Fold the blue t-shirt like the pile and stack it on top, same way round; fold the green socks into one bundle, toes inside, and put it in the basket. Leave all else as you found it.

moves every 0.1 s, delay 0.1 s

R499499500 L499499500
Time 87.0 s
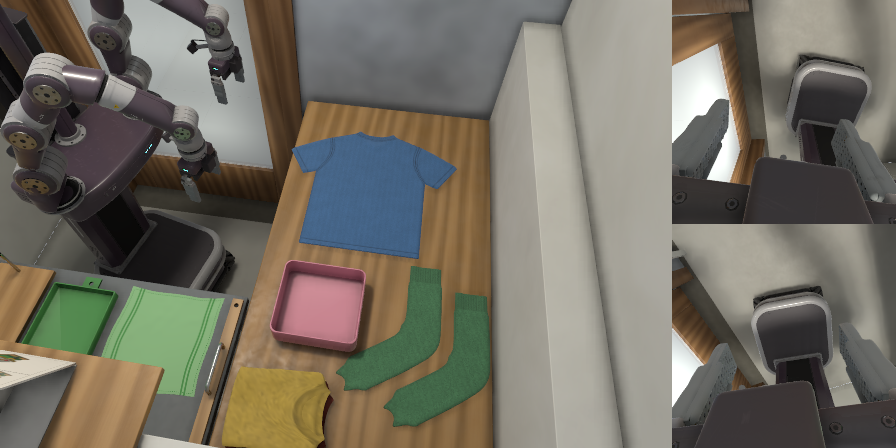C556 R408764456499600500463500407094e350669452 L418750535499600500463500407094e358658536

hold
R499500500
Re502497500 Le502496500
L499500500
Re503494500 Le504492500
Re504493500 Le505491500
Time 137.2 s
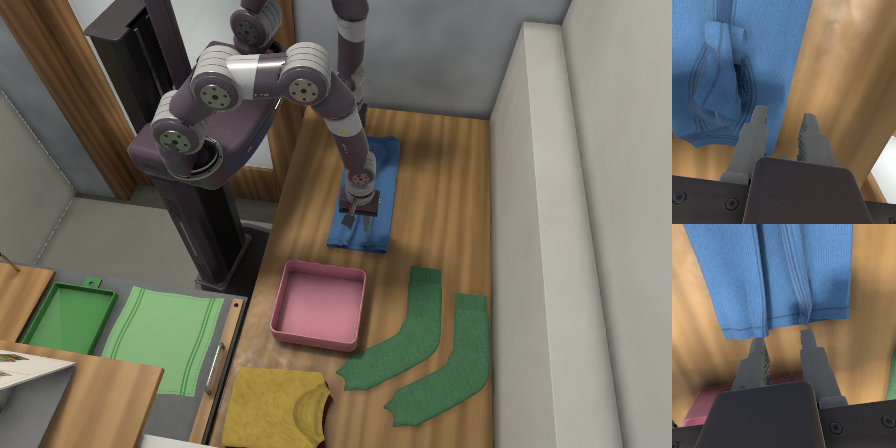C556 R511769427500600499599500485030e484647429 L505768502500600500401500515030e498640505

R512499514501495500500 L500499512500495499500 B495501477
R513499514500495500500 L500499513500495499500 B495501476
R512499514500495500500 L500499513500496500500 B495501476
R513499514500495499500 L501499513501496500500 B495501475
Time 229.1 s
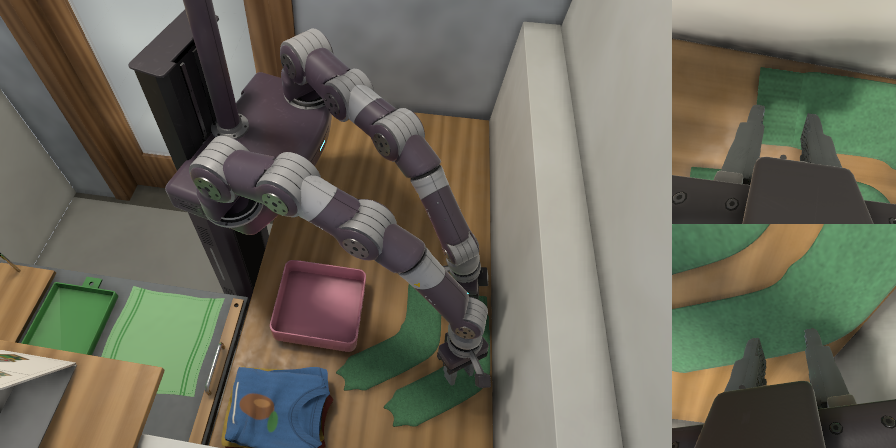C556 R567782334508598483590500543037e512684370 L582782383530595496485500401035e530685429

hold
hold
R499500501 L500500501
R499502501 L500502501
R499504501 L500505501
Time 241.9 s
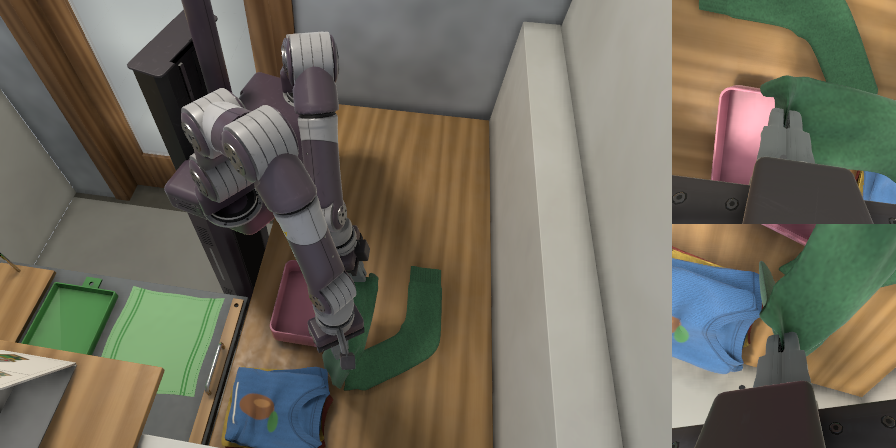C556 R500745334504599491590500543003e473629370 L512744378530595495485500401003e488638427

R505508504 L505508504
R506509504 L505509504
R507509505 L507510505
R508509505 L509510505
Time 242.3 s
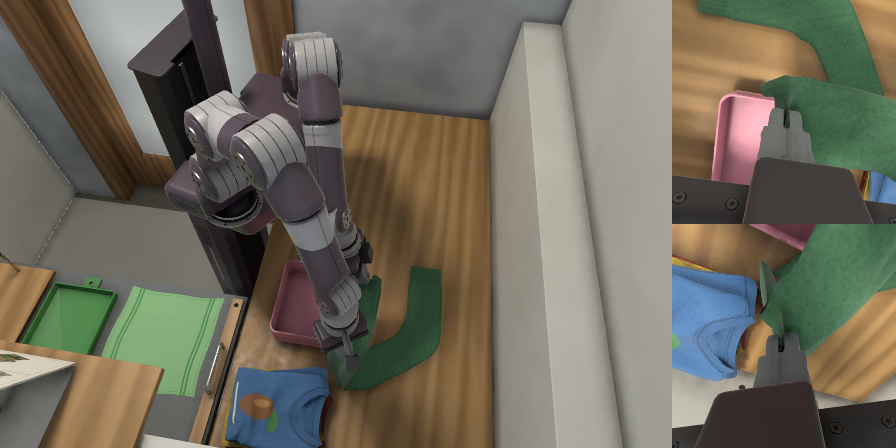C556 R502749335504599491590500543003e475632368 L514748379530595495485500401003e490640426

R511509506 L511510506
R512510507 L513510507
R513511508 L515511508
R514511509 L516511508
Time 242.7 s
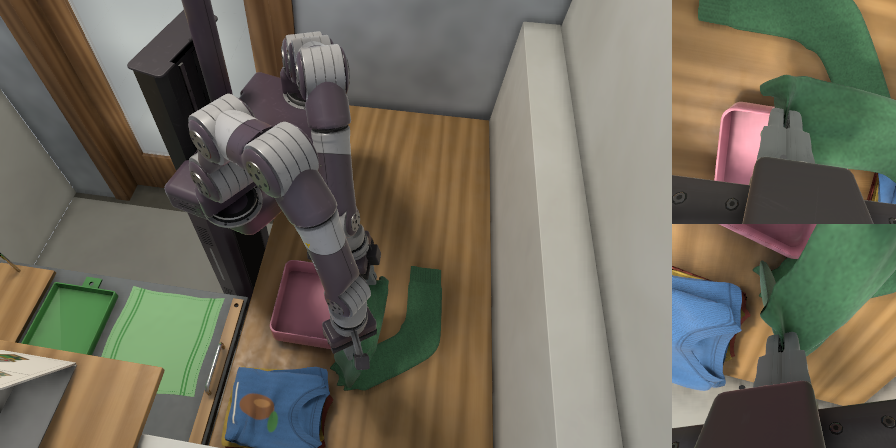C556 R507754337504599491590501543003e480636368 L519753381530595495485500401003e493643425

R515511509 L517511508
R515512510500500499500 L517511508
R515511509 L517511508500500499500
R514511509 L517512508
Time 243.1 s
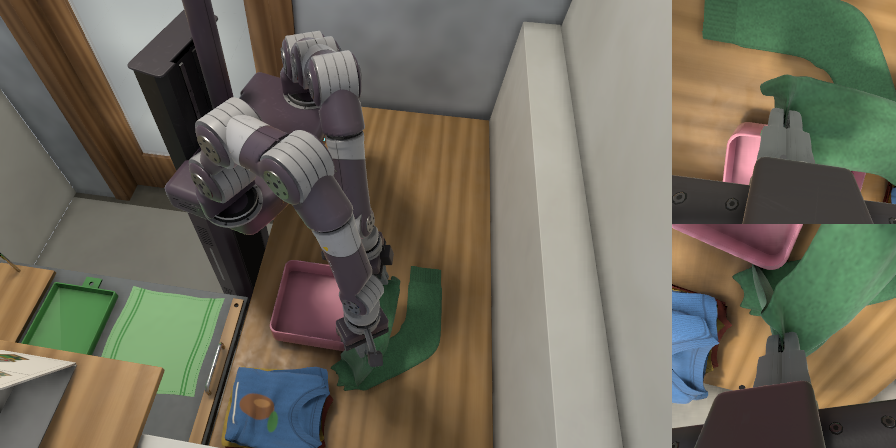C556 R513759341504599491590500543003e485641369 L526759384530595495485500401003e498646425

R514512508 L516513508
R513513508 L516513507
R514513508 L517513507
R514513508 L517514507
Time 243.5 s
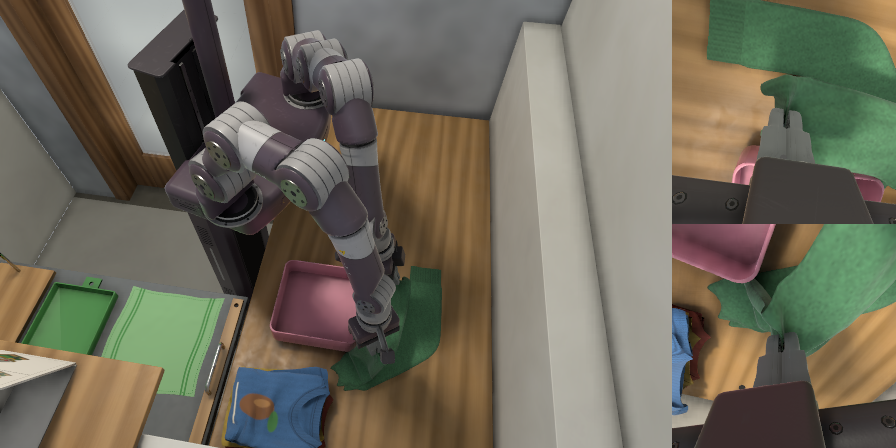C556 R519765344504599491590500543003e490646369 L533764386530595495485500401003e503650424

R514514508 L517514507
R514514508 L517514507
R514514508 L516514506
R513514508 L516514507
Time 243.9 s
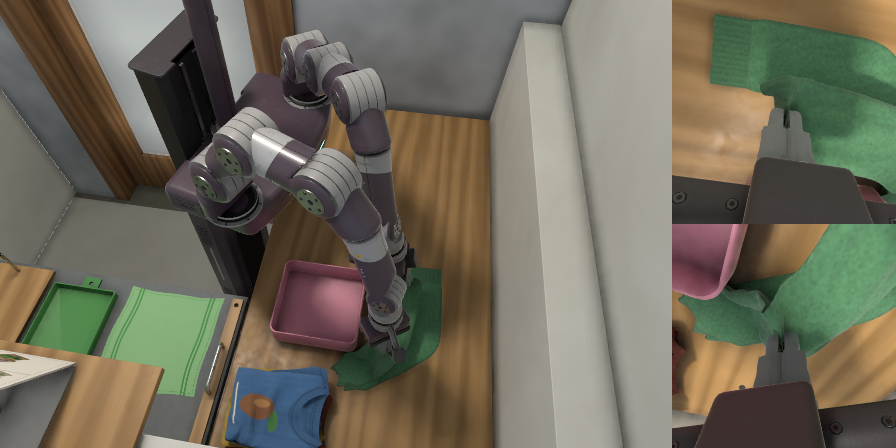C556 R525772347504599491590500543003e496652370 L541771389530595495485500401003e509656424

R511513508 L514513506
R510512507 L513512506
R510512506 L511511505
R510511505 L511510505
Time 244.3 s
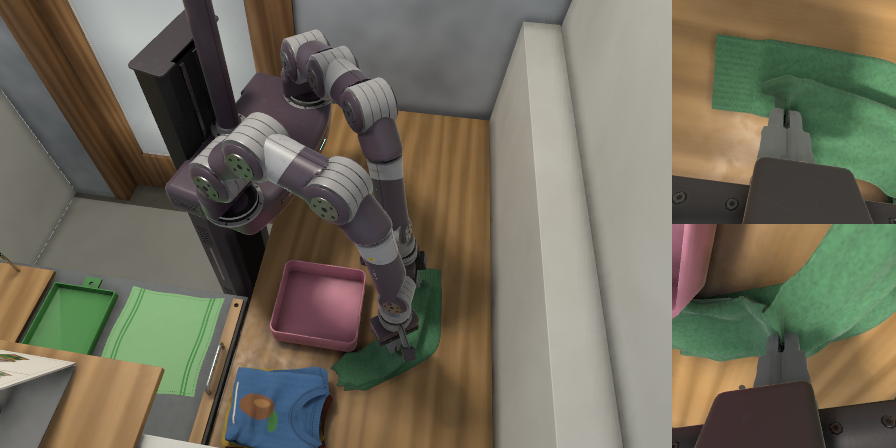C556 R531778349504599491590500543003e500658372 L547777391530595495485500401003e514661424

R508511505 L509510505
R507510505 L508510505
R507509505 L508509504
R506509505 L506508504
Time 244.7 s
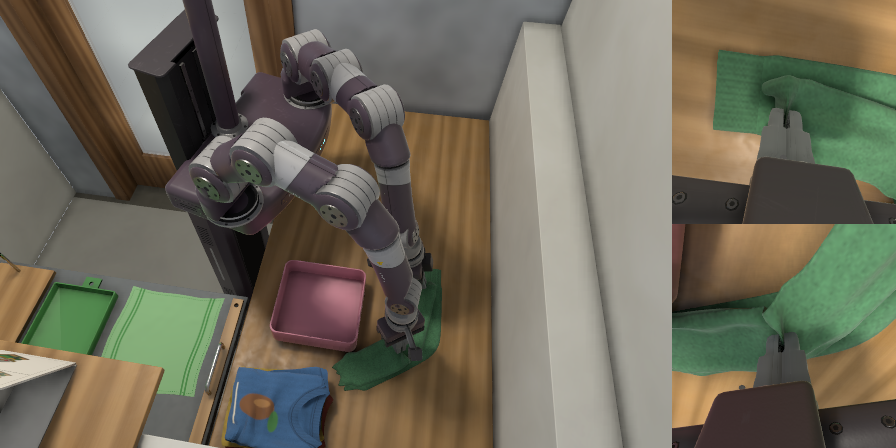C556 R535783351504599491590500543003e503664373 L552782393530595495485500401003e518666424

R504505503 L503503502
L501500502
hold
R499499501
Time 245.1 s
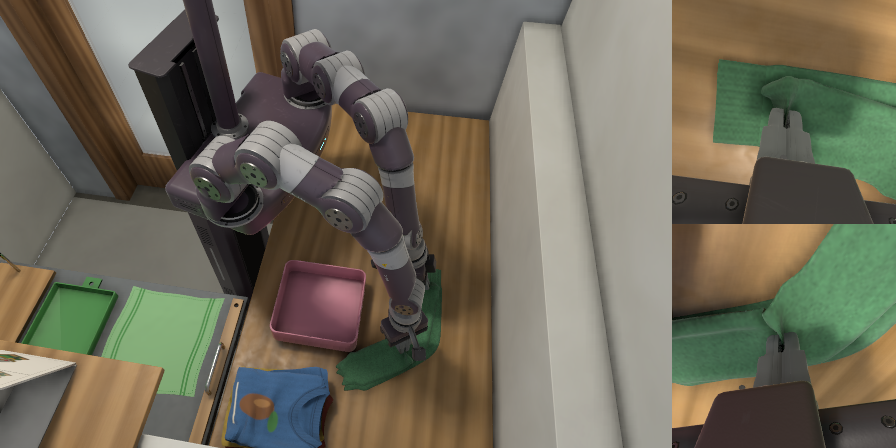C556 R537786352504599490590500543003e505667373 L553785393530595495485500401003e519668425

hold
hold
hold
hold
R502499503500500500510 L499498501
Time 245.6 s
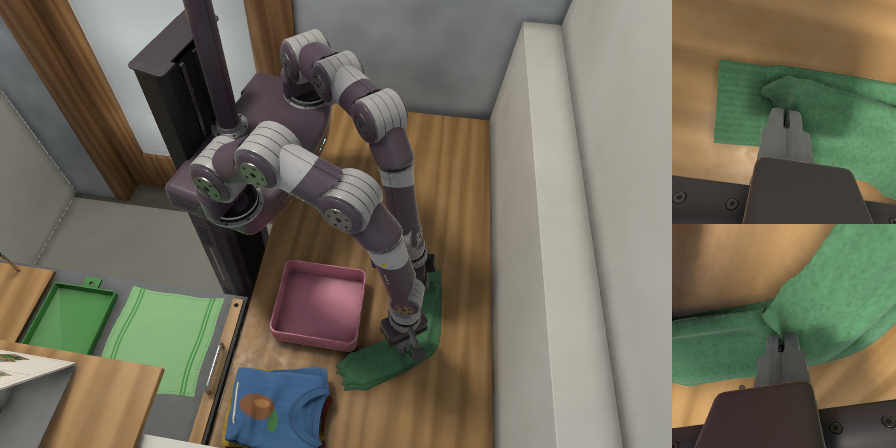C556 R536786352504599490590500543003e505667373 L554784393530595495485500401003e519668425

R505499504500500500521 L499497502
R506499504 L499496502
R505499504500500500509 L500496502
R504499504 L500497502
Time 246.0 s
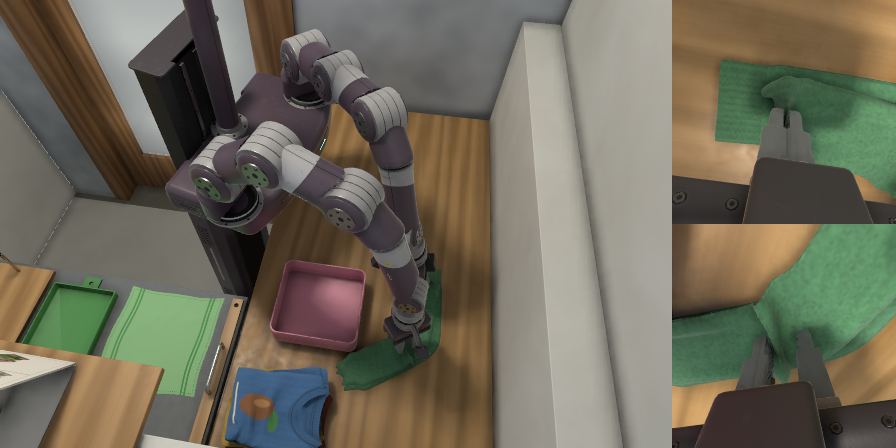C556 R539786353504599491590500543033e505667374 L553784393530595495485500401003e519667425

R503499503500500500504 L499497503
R503499502 L499497503
hold
R500496501 L500498504
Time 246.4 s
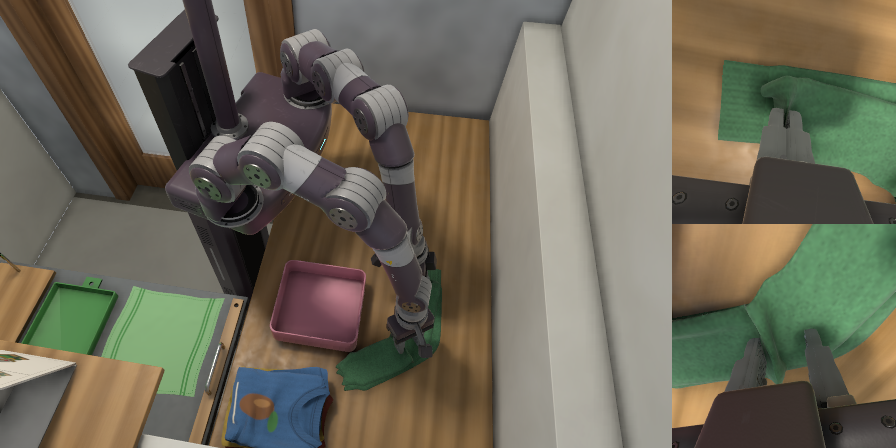C556 R540786354504599491590500543037e506668375 L553783394530595495485500401003e519666425

R499493501 L501498506
R499488501 L501499508
R498485501501500500503 L501499509500500501500
R498483501502500501500 L502498509
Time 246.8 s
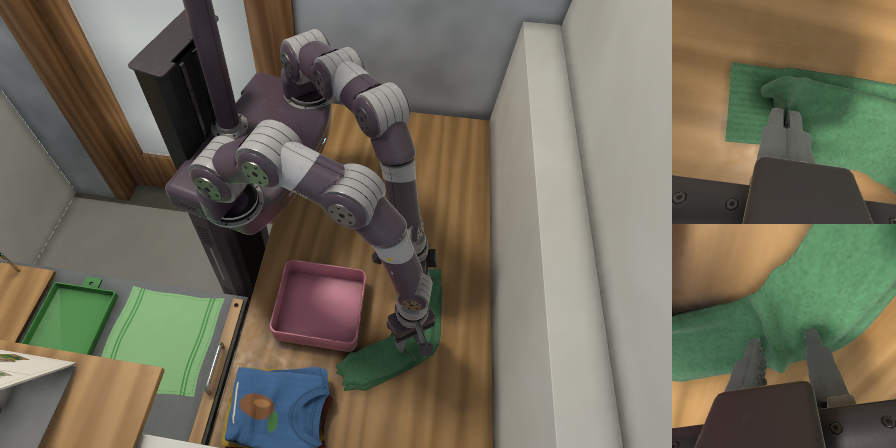C556 R540783354504599491590500543037e506666375 L554783396530595495485500401003e520665426

R498483500 L502498510500500501500
R497486500501500501500 L502499510501500501500
R497489500501500501500 L501499509
R495493499501500501500 L501499507500500501500
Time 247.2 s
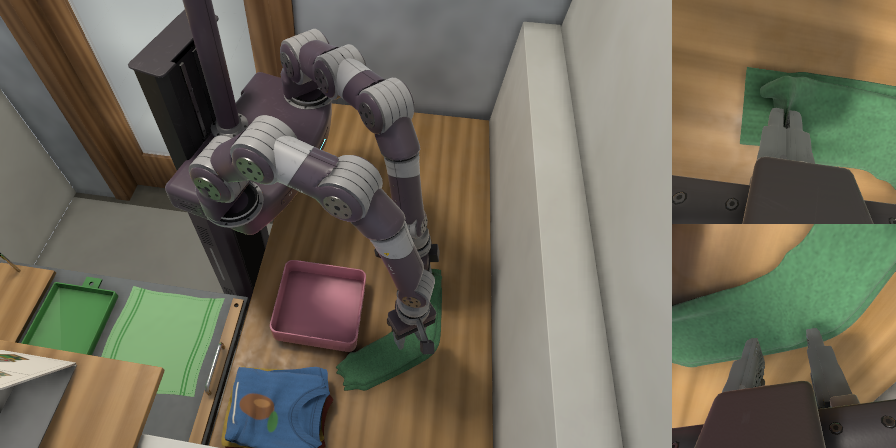C556 R539777353503600493590500543040e504660375 L555782400528596496485500401003e522664427

R492495498501500501500 L501499505
R488496496502500501500 L500501503500500501500
R484497494 L499502500500500501500
R480497492501500500500 L498504498500500502500
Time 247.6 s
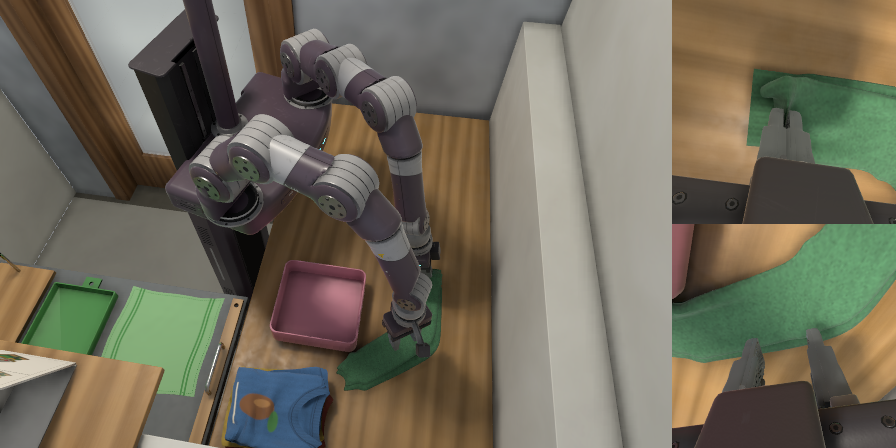C556 R535775352502600495590500543040e502658373 L556783401527596496485500401003e523664428

R478497491501500501500 L498505498
R475497490502500501500 L499506498500500501500
R475497489502500501500 L499506498500501501500
R474497489 L499504498
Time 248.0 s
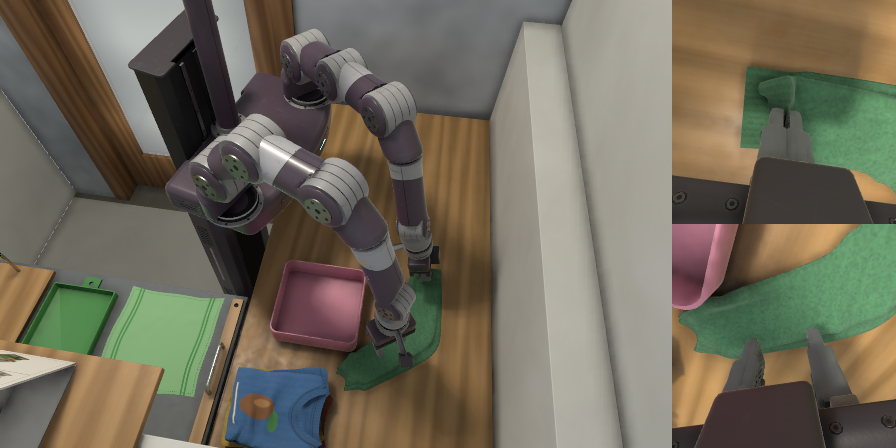C556 R526774347502600498590499543040e498655369 L555785399525597497485500401003e523666428

R475498490501500501500 L499503499500500501510
R477498491 L499502501500500500504
R479498492501500501500 L500501503499500500504
R483498494 L500500505
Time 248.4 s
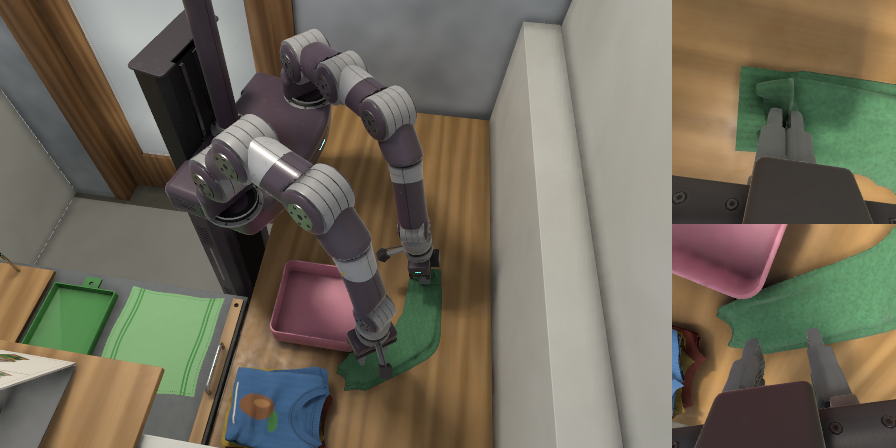C556 R517774343501600499590499543040e492653364 L555787399524597497484501401005e523668427

R486499496 L500499507500500500520
R489500497 L500499508
R491502497 L500500508500500500508
R493504498 L500500507
